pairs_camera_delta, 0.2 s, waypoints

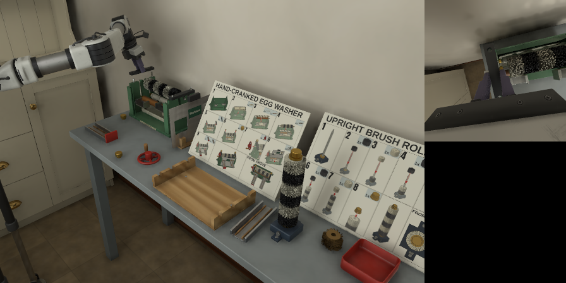R -329 -334 1681, 25 71 66, 70 34 -63, 21. Base. Camera 1529, 0 -87 -49

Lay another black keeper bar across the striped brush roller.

position x=+2 y=+4 z=+0 rotation rx=+0.2 ry=+0.1 rz=-0.6 grip=-13 | base forward=+0 left=-1 turn_left=+0.0
